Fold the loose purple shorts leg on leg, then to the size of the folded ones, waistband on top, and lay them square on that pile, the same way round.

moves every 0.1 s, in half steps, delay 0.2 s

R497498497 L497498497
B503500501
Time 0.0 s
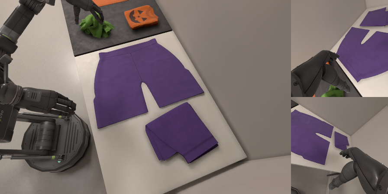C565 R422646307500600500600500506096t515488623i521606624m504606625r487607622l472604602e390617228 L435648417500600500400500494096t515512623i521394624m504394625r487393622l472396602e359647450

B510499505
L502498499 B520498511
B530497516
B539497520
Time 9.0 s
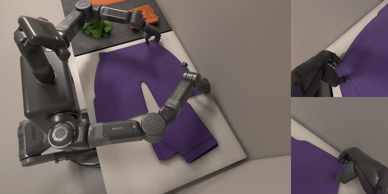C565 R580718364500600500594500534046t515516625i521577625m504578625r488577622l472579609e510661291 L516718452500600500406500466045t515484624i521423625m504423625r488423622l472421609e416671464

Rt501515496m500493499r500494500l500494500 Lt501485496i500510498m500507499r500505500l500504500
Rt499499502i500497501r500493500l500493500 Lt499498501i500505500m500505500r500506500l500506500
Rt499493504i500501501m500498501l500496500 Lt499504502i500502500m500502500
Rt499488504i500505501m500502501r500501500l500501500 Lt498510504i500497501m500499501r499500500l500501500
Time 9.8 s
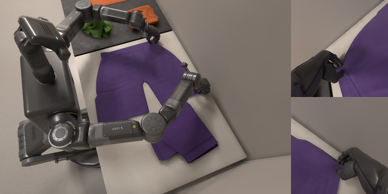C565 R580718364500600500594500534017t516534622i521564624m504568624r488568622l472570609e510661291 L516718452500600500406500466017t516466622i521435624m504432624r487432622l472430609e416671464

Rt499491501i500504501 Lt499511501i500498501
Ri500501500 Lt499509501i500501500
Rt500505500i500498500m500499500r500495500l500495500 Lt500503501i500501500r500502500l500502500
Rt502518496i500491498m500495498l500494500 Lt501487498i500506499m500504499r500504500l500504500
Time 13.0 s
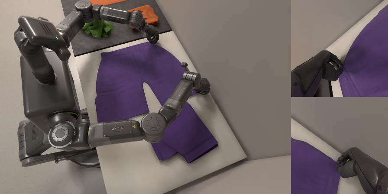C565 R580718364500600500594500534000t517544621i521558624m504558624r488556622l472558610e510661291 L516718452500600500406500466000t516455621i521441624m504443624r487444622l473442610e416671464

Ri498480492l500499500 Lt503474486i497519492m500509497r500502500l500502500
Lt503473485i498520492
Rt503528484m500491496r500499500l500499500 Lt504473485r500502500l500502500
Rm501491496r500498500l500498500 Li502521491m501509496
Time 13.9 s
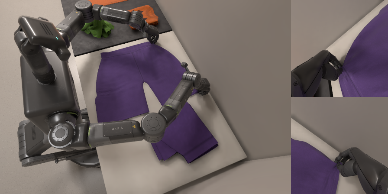C565 R580718364500600500594500534000t516550619i528554624m504557624r488552622l472554610e510661291 L516718452500600500406500466000t514455621i517442625m504445624r487448622l472446610e416671464

Ri496479491l500499500
Rt507523487i499478490r500499500 Ll500501500
Rt506523486m502487494l500499500 Lm500510496
Ri497478490r500499500 Lt503471484r500501500
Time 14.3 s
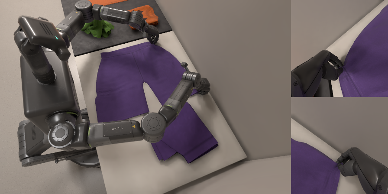C565 R580718364500600500594500534000t513551619i522557626m502558626r488551622l473553610e510661291 L516718452500600500406500466000t517455621i524443625m505445624r487449622l472446610e416671464

R499494496m502486494 L499496496
R497478497501500497500 L499486496501500497500l500501500
R497460497 L499476496500500496500t502471483i494521491m500510495r500501500
R494444496502500495500t506524486l500499500 L497466497502500495500t502470483
R489436493502500495500 L494462496502500495500i495522490l500501500
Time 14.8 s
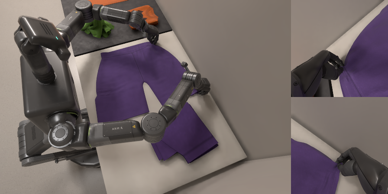C565 R580717364500600500594500534000t514551620i524556626m503558626r488550622l472552610e510661290 L516717452500600500406500466000t518455622i526443625m504446625r487450622l472447610e416671464

R486434492502500495500r500499500 L490460495502500495500i497523490m501509496r500501500e493480505
R482430492502500495500t506524485 L487458494502500495500e487484505
R477426489502502493500 L485456495502500493500i499524489e487486505
R471422490504500492500 L484456491502500493500t505470482l500501500
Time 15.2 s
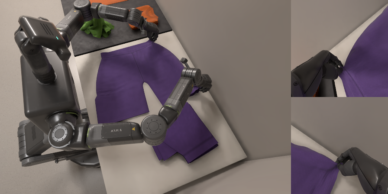C565 R578706363504600501594496535000t514551620i524556626m503558626r488550622l472551610e511655287 L515711452504600501406504466000t515454622i520442626m503447624r487450622l472448610e414668465

R467426485502500493500e494462468 L479456491502500493500
R464428484502500495500e493462469 L479456491504500494500
R462432484502500495500e491464469 L478462491504500494500
R462438484502500495500e491470471 L478464491502500495500
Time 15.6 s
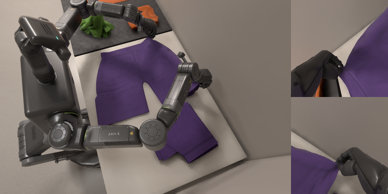C565 R573691361509600503594491534000t514551620i524556626m503558626r488549622l472551610e510648280 L512703451508600503406509466000t516455622i522443626m503447625r487451622l472449610e410666466

R462446484502500495500e492476473 L477468489502500495500
R467458485e492478479 L479474491500500496500
R479474491e496490489
R492492495500500500500e499498498
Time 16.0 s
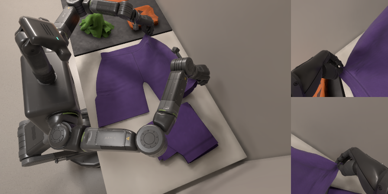C565 R566679359512599504593487534000t514551620i524556626m503558626r488549622l472551610e508642274 L508696449512599505407513466000t516455622i522443626m503447625r487451622l472450610e406664467

Re501502504
hold
hold
hold
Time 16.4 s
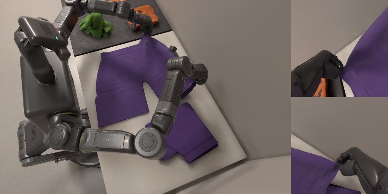C565 R564677358513599505593486534000t514551620i524556626m503558626r488549622l472551610e507640272 L507695449513599504407514466000t516455622i522443626m503447625r487451622l472450610e405663467

hold
hold
hold
hold
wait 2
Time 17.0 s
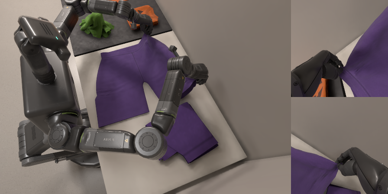C565 R564677358513599505593486534000t514551620i524556626m503558626r488549622l472551610e507640272 L507694449513599504407514466000t516455622i522443626m503447625r487451622l472450610e405663467

R487484494501500497500 L492488495501500497500
R474470488502500495500 L485482493503500497500
R460456483504500492500 L475474490504500494500
R449452478504500492500 L470472488502500495500
R442450477504500492500 L465470487502500493500
R437452474504500492500 L463470486504500492500
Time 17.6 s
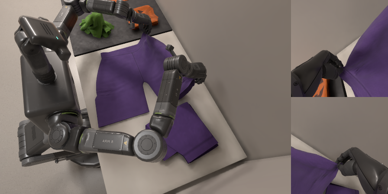C565 R560672357516599506593483534000t514551620i524556626m503558626r488549622l472551610e506638269 L505692448515599506407516467000t516455622i522443626m503447625r487451622l472450610e402663468

R433454474502500493500e483476466 L462472484504500492500
R432458472502500493500e480474465 L460474483504500492500
R430462473504500492500 L460478483502500493500
R427468472504500492500 L458480484504500492500
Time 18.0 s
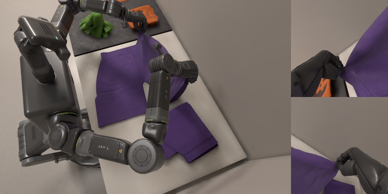C565 R548663352521597508592477533000t514551620i524556626m503558626r488549622l472551610e503634262 L498687446520598508408522467000t516455622i522443626m503447625r487451622l472450610e396662469

R427470472503500490500 L458482484504500492500
R427474470503500490500 L457484482504500492500
R429480471504500492500e481484473 L460488483502500493500
R433486474502500495500e482482475 L462492484502500495500
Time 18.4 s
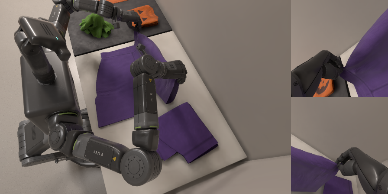C565 R535657347527596510590471533000t514551620i524556626m503558626r488549622l472551610e500630255 L490683443526596510409527467000t516454622i522442626m503447625r487451622l472450610e388661469

R438490476502500495500 L463494486502500495500
R445494478502500493500 L467496487502500495500
R454496481 L472498489
R462498484500500496500 L479498491501500497500
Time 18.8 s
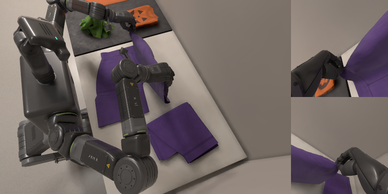C565 R521654343533594512588465532000t514551620i524556626m503558626r488549622l472551610e496627250 L483681440530595511411532468000t516454622i522442626m503447625r487451622l472450610e381661468

R478498491 L487498494501500497500
hold
hold
hold
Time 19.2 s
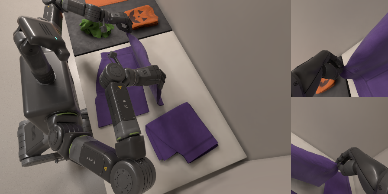C565 R514653340536593513587462532000t514551620i524556626m503558626r488549622l472551610e495626249 L478681439532594512412534468000t516454622i522442626m503447625r487451622l472450610e376661468

hold
R499498496
hold
hold
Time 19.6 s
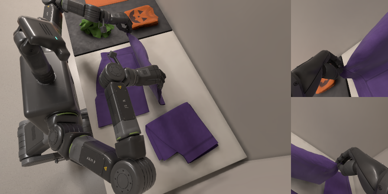C565 R514653340535593512587462532000t514551620i524556626m503558626r488549622l472551610e495626249 L478682439532594512412534468000t516454622i522442626m503447625r487451622l472450610e376661468

hold
hold
hold
hold
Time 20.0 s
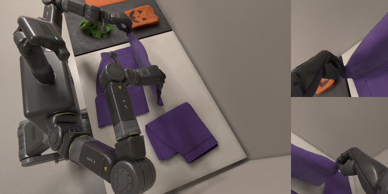C565 R514653340535593512587462532000t514551620i524556626m503558626r488549622l472551610e495626249 L478681439532594512412534468000t516454622i522442626m503447625r487451622l472450610e376661468

hold
hold
hold
hold
hold
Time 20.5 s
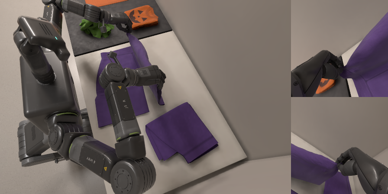C565 R514653340535593512587462532000t514551620i524556626m503558626r488549622l472551610e495626249 L478681439532594512412534468000t516454622i522442626m503447625r487451622l472450610e376661468

hold
L499496498
R499496498
R502498499 L502496499 B498500500
R504498499 L504498500 B497500500
R504498499 L504496500 B496501500
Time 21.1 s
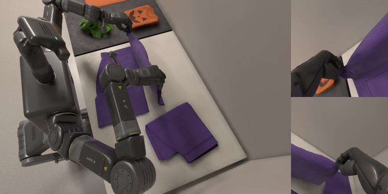C565 R514653340535593512587462532000t514551620i524556626m503558626r488549622l472551610e495626249 L479681439532594512412534468000t516454622i522442626m503447625r487451622l472450610e376661468

R506496500 L506496500 B496501500
R509498501 L509498501 B495501500
R511498500 L511498502 B495500500
R511498500 L511498500 B494501500
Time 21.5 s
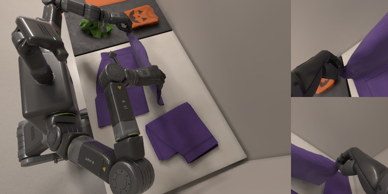C565 R514653340535593513587462532000t514551620i524556626m503558626r488549622l472551610e494627249 L478681439532594512412534468000t516454622i522442626m503447625r487451622l472450610e376661468

R513496501 L513496501 B493501500
R513498501 L513498501 B492501500
R516496503 L516496503 B491501500
R518498502 L518496502 B490501500
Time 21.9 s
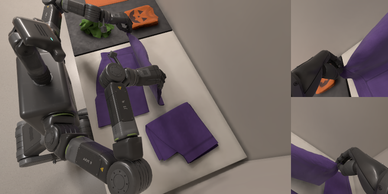C565 R514653340535593512587463532000t514551620i524556626m503558626r488549622l472551610e492627249 L479681439532594512412534468000t516454622i522442626m503447625r487451622l472450610e376661467

R520498503 L520496503 B490501500
R520498503 L521498505 B489501500
R522498502e500500500 L523498504 B488501500
R523498504 L523498504e520496501 B488502500
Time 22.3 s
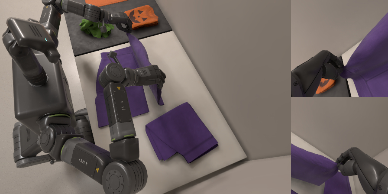C565 R514653340535593512587463532000t514551620i524556626m503558626r488549622l472551610e489628248 L478681439532594512412534468000t516454622i522442626m503447625r487451622l472450610e376661467

R523496504 L523496504 B488502500
R527496505 L526496507 B487502500
R527498505 L528500507 B486501500
R529498504 L529498504 B485501500
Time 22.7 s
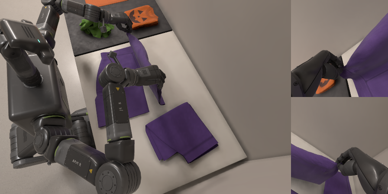C565 R514653340535593512587462532000t514551620i524556626m503558626r488549622l472551610e484628247 L479681439532594512412534468000t516454622i522442626m503447625r487451622l472450610e375661466

R529498504 L529496504 B485502500
R529498504 L530496506 B484502500
R530496506 L531496508 B484502500
R533498507 L531498508 B484502500
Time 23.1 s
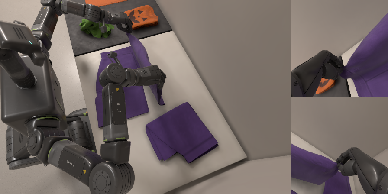C565 R514654340535593512587463532000t514551620i524556626m503558626r488549622l472551610e479630247 L479681439532594512412534468000t516454622i522442626m503447625r487451622l472450610e374662464

R533496507 L532496505 B484502500
R534498506 L535498508 B483502500
R533496507 L535498508 B482502500
R532496505 L533496507 B482502500
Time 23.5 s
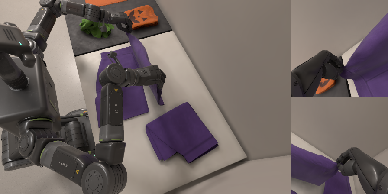C565 R515654340535593512587463532000t514551620i524556626m503558626r488549622l472551610e474631247 L479681439532594512412534468000t516454622i522442626m503447625r487451622l472450610e373662462

R534496506e504500511 L533496507 B482502500
R537498508 L535496508e530494495 B482502500
R535496508 L535496508 B483502500
R535498508 L537496508 B482502500
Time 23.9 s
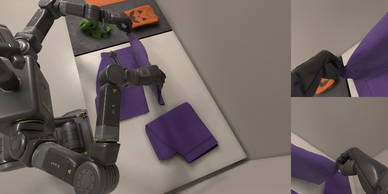C565 R514653340535593512587463532000t514551620i524556626m503558626r488549622l472551610e468632247 L479681439532594512411534468000t516454622i522442626m503447625r487451622l472450610e372663460

R536498506 L537498508 B482502500
R534498506 L534496506 B482502500
R534496506 L533494507 B482502500
R537498508 L537498508 B481503500
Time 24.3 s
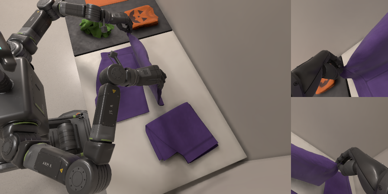C565 R515654340535593512587463532000t514551620i524556626m503558626r488549622l472551610e462633249 L479682439532594512411534468000t516454622i522442626m503447625r487451622l472450610e371662456

R536496506e504498516 L535498508 B482503500
R533496507 L535496508 B482502500
R533496509 L535496508 B483502500
R536500506 L534498506 B482502500
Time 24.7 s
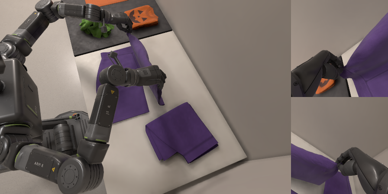C565 R515654340535593512587463532000t514551620i524556626m503558626r488549622l472551610e456633250 L479681439532594512411534468000t516454622i522442626m503447625r487451622l472450610e369662453

R534496506 L534496506 B483502500
R533498507 L533496507 B483502500
R532496505 L533496507 B483502500
R533498507 L533498507 B483502500
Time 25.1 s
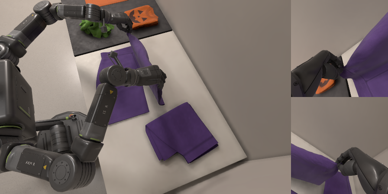C565 R515654340535593512587463532000t514551620i524556626m503558626r488549622l472551610e450634252 L479682439532594512411534468000t516454622i522442626m503447625r487451622l472450610e368662449

R530494506 L531496508 B484502500
R530496506 L530496506e527492486 B485502500
R530498506 L528498507 B485502500
R528498507 L528498507 B485502500
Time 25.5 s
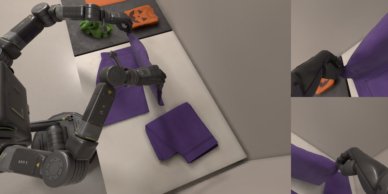C565 R514653340535593512587463532000t514551620i524556626m503558626r488549622l472551610e444635255 L479681439532594512412534468000t516454622i522442626m503447625r487451622l472450610e367662445

R526496505 L526498505 B486502500
R523496504 L524496506 B487501500
R525498504 L526496505 B487501500
R525500504 L525498504 B488501500
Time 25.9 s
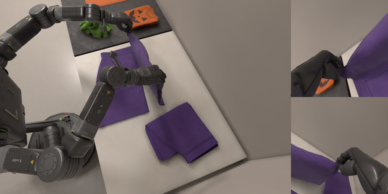C565 R514653340535593512587463532000t514551620i524556626m503558626r488549622l472551610e439636258 L479681439532594512412534468000t516454622i522442626m503447625r487451622l472450610e365661441

R522498502e502500523 L522496502 B488502500
R519494506e500500523 L519496506 B489502500
R518496504e500498522 L519498506 B490501500
R516494503e502502523 L517494504 B491501500
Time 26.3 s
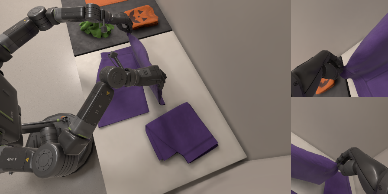C565 R515654340535593513587463532000t514551620i524556626m503558626r488549622l472551610e435636260 L479681439532594512412534468000t516454622i522442626m503447625r487451622l472450610e365661436

R517500500e501504521 L515500501 B491501500
R515500501 L516498503 B491501500
R511494502 L512494504 B493501501
R510496503 L511494500 B494501500
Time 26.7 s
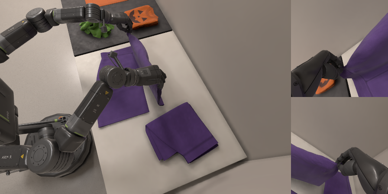C565 R515654340535593512587463532000t514551620i524556626m503558626r488549622l472551610e431636263 L479682439532594512411534468000t516454622i522442626m503447625r487451622l472450610e364660433

R511498502 L509498501 B494501500
R509498501 L509498501 B495500500
R506496498 L506496500 B496500500
R504496499 L504494500 B497500500
